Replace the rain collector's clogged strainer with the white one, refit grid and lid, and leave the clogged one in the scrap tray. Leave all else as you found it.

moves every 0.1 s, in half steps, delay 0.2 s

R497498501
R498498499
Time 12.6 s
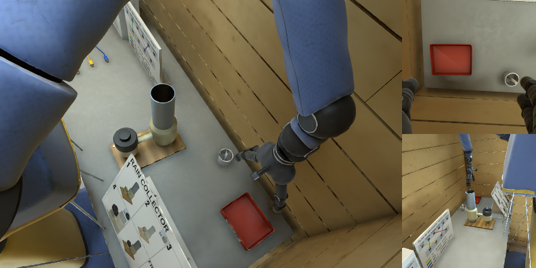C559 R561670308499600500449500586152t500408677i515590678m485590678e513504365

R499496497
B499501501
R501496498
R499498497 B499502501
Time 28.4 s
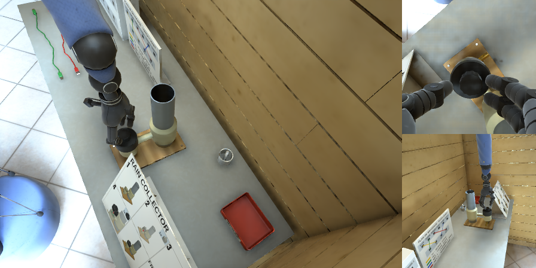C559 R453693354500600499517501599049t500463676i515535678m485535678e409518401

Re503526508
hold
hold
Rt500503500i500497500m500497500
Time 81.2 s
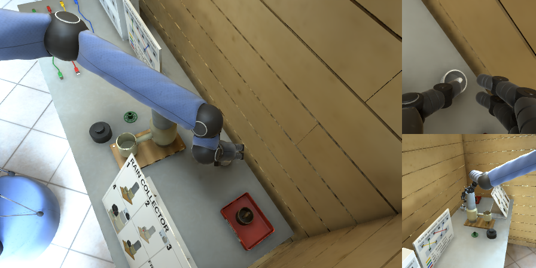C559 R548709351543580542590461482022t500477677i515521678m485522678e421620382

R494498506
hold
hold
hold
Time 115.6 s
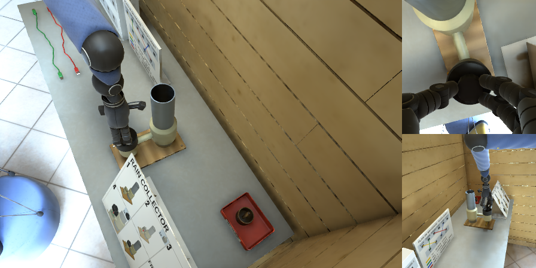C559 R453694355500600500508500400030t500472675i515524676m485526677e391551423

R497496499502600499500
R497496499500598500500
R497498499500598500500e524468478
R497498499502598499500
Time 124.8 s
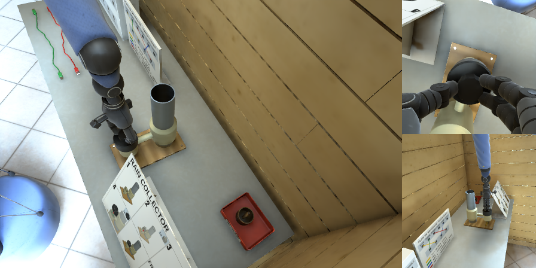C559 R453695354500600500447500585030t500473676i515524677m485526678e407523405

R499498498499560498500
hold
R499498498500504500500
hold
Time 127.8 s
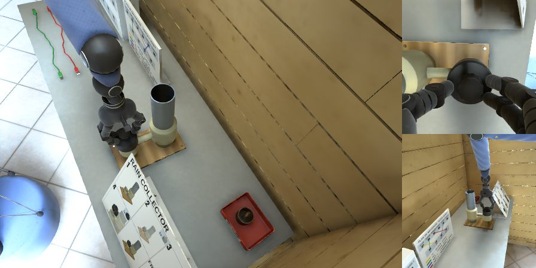C559 R453695354500600500417500444047t500465676i515534678m485534678e396541418

R494496499500402500500e488540515
R494498499500404500500
R496498498500406500500e492534510
R496498498500406500500
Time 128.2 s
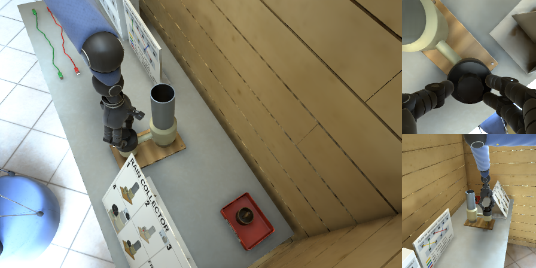C559 R453695355500600500487500401047t500465676i515534678m485534678e391550423

R499496498500406500500
R497498499500404500500e491538508
R496498498500406500500
R496496498500406500500
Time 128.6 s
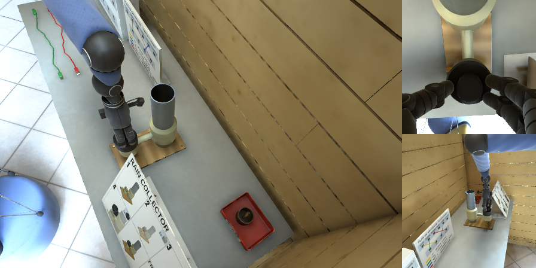C559 R453695355500600500556500417047t500465676i515534678m485534678e388558425

R496496498500406500500
R496498498500406500500e498530504
R496498498500412500500
R496496498500430500500
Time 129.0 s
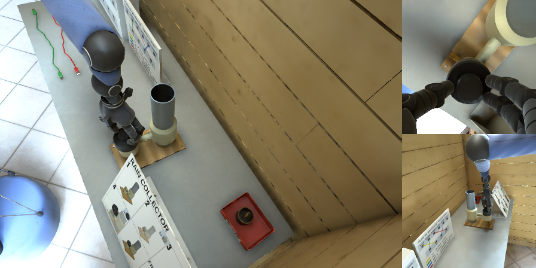C559 R453695354500600500597499475047t500465676i515534678m485534678e385565427

R497496499500462500500
R499496498500488500500
hold
hold
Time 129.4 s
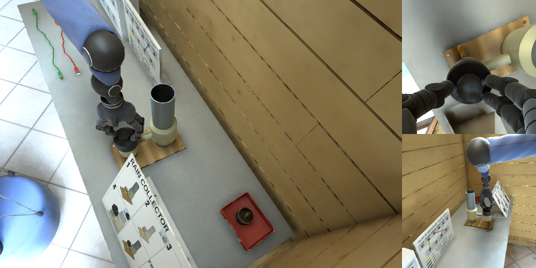C559 R453695354500600500600500508047t500465676i515534678m485534678e384568428

Rt500506500i500495500m500494500
Rt500511500i500489500m500489500
Ri500489500m500494500
Rt500503499i500499500m500498499
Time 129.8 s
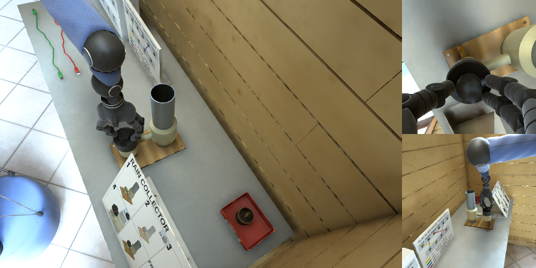C559 R453695354500600500600500508041t500468676i515532678m485531678e385568428

Rt500513494i500494497m500491496
Rt500523490i500486494m500482493
R497496499500510500500t500527489i500482494m500480493
R497496499500538500500t500529488i500481494m500478493
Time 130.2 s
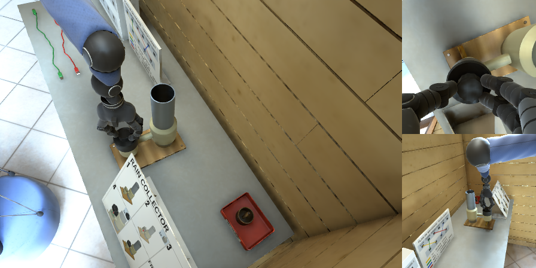C559 R453696354500600500600500508031t500472676i515526677m485526677e385568428

R499496498500564500500e515478493
R500496500502582499500
R500496500502592499500
R499496498500594500500e517474489
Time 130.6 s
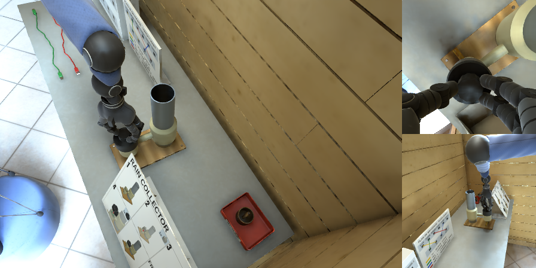C559 R453696354500600500596500473030t500473676i515525677m485526677e386565427

R499496498500596500500
R499496498500596500500e517472489
R499496498502594499500
R499496498502594499500e519468488
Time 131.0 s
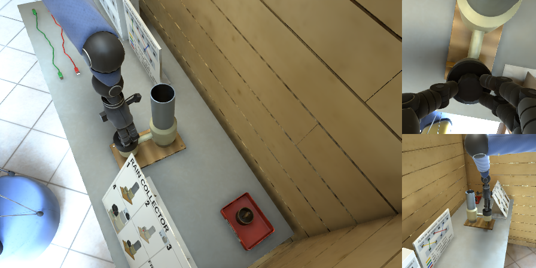C559 R453696355500600500555500416030t500473676i515525677m485526677e388559426

R499496498500594500500
R499496498500596500500e519468485
R498496497502596499500
R498496497502596499500
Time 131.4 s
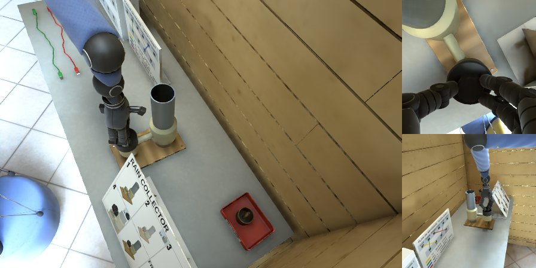C559 R453696355500600500477500403030t500473676i515525677m485526677e392550422

R498496497500596500500e520468483
R498496497500598500500
R498496497502600499500
R498496497501598497500e523468476
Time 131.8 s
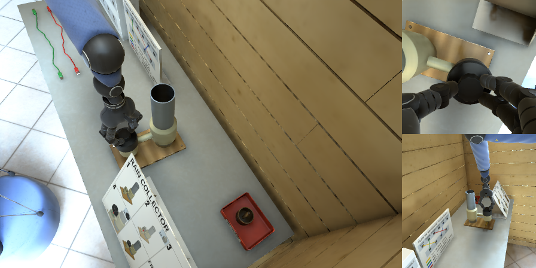C559 R453696355500600500423500436030t500473676i515525677m485526677e395544420

R498496497499600498500
R496496498500600500500
R496498498502598499500e524470475
R496498498501600497500
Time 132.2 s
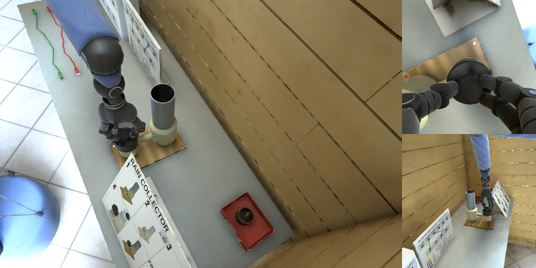C559 R453696354500600500400500507030t500473676i515525677m485526677e400536415

R496498498499600498500e524470470
R496498498500598500500
R496498498500588500500e517488482
R496498498499574498500e496516509
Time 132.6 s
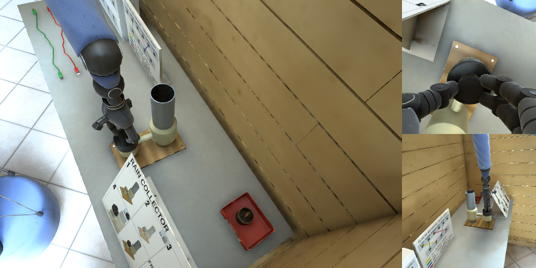C559 R453696354500600500439500579030t500473676i515525677m485526677e406526406

R497498499499560498500
R497498499499548498500
R496498498500538500500
R496498498500532500500
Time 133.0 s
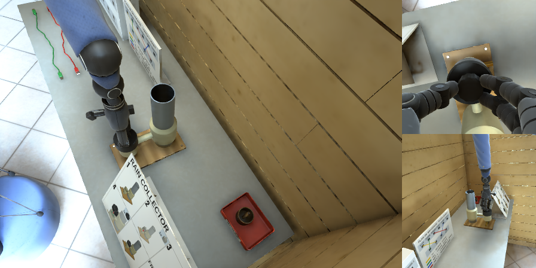C559 R453696354500600500478500598030t500473676i515525677m485526677e406526407

R497498499499522498500
hold
R497496499
hold
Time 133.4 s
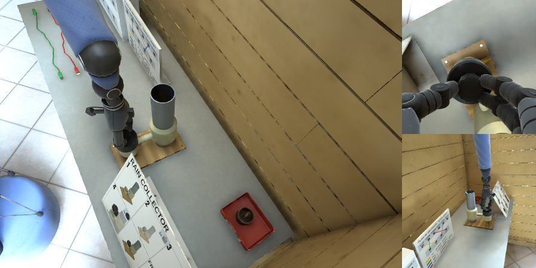C559 R453696354500600500497500600030t500473676i515525677m485526677e407524405

hold
R497498499500512500500
R497498499500524500500e498518508
R497496499500528500500e492526517
R500496500499524498500e493524514
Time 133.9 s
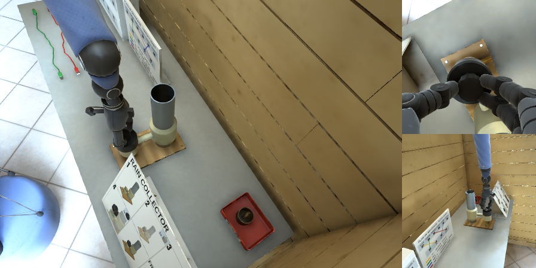C559 R453696354500600500498500600030t500473676i515525677m485526677e407524405

R500498500499518498500t500527489m500476492
hold
R503498498500506500500
hold
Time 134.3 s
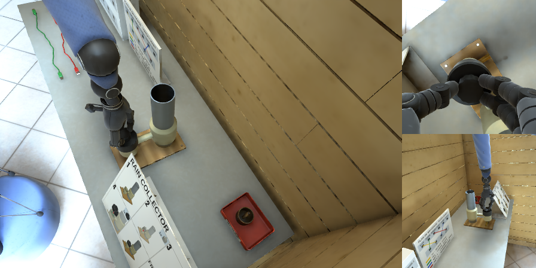C559 R452696354501600500513500599030t500473676i515523677m485527678e405527408

Rt500525490i500486495m500478492
R503496498t500511496i500494498m500490497
R503494498t500499500i500501500m500500501
R503492498t500498500i500502500m500501500
R503488498t500497500i500503500m500502500
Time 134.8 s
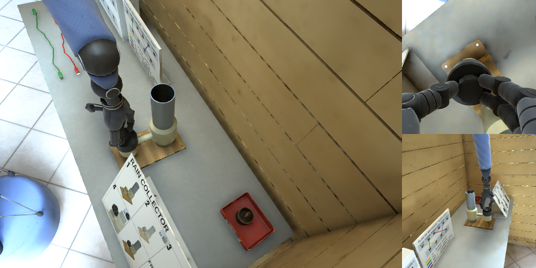C559 R452696354500600500513500599031t500473676i515524677m485528678e405527408

R501476497t500497500i500503500m500503500
R497458499501502497500t500490500i500510500m500509500
R490448499504502488500t500483501i500520501m500517500
R486444497508500476500t500477501i500525501m500523500
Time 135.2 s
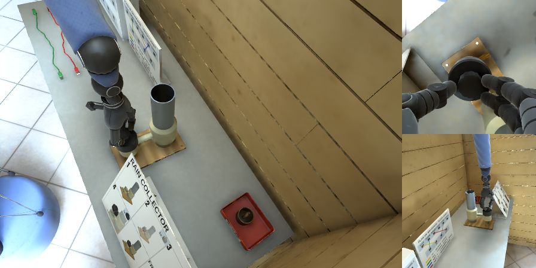C559 R453691354501600500515499599042t500466676i515530677m485532678e403522407

R481438493513500468500t500478500i500524500m500523499
R479432492513500465500m500515500
R476428492512500464500
R476422492513500465500t500497500m500503500
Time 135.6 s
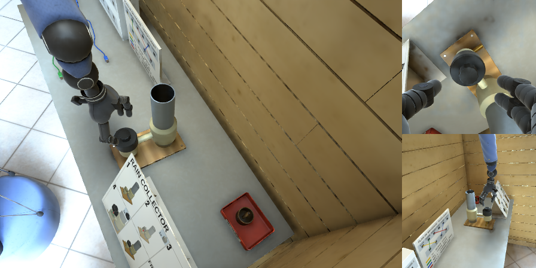C559 R451680353519598507514490598091t500443677i515556678m485556678e397515409

R479430492511500472500
R482448495508500479500
R489470498504500488500
hold
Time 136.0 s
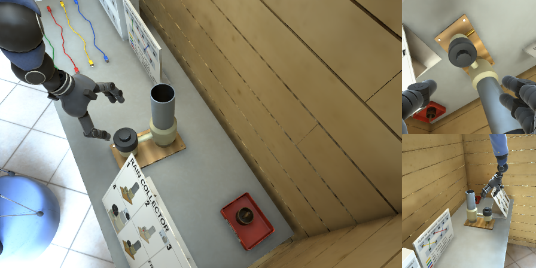C559 R447665352541590515511479597100t500438677i515560678m485560678e390505409

hold
hold
R496496498
hold
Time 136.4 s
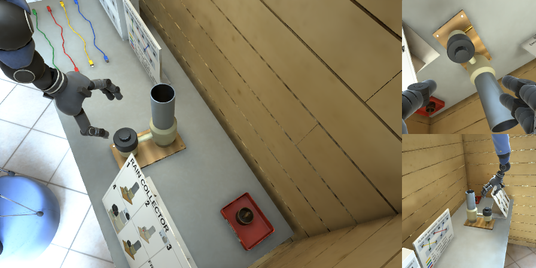C559 R447663352544588516510477597100t500438677i515560678m485561678e388503409

hold
hold
hold
hold
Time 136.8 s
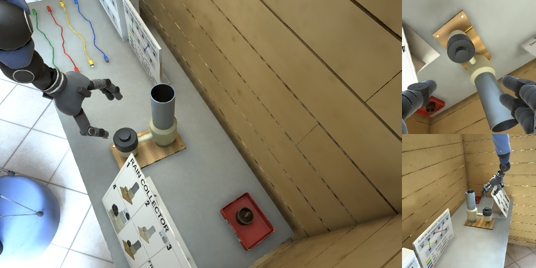C559 R447662352544588516510477597100t500438677i515560678m485561678e388503409

hold
hold
hold
hold
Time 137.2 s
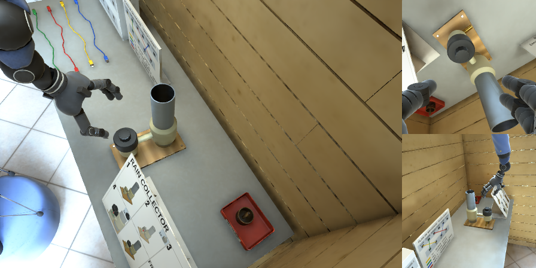C559 R447662352544588516510477597100t500438677i515560678m485561678e388503409

hold
hold
hold
hold
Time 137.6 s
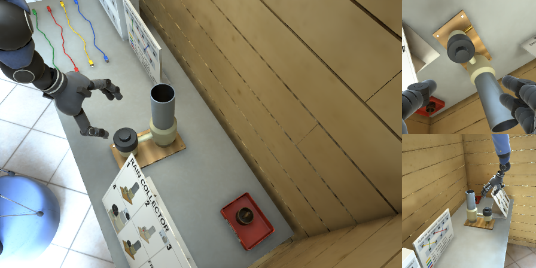C559 R447662352544588516510477597100t500438677i515560678m485561678e388503409

done
